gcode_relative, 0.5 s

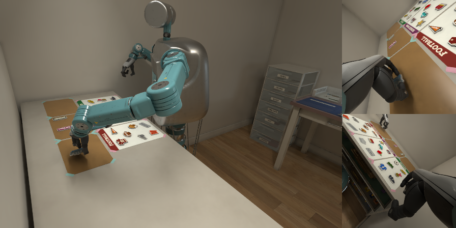R 286 -410 132, 0 0 -100, 76 65 0, 28, tips 16 17 106, 16 77 108, 6 43 74. L 476 360 23, 0 0 -100, -58 81 0, 13, tips 18 -27 107, 18 -66 108, 6 -44 63. Base. Camera 282 1112 535, -20 -89 -41, -98 19 7

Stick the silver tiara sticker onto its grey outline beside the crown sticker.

T1 G91 G1 X0.0 Y0.0 Z0.0 A0.0 B0.0 C0.0 S27.6
T2 G91 G1 X-53.1 Y-83.9 Z15.9 A0.1 B0.1 C-24.7 S0.0
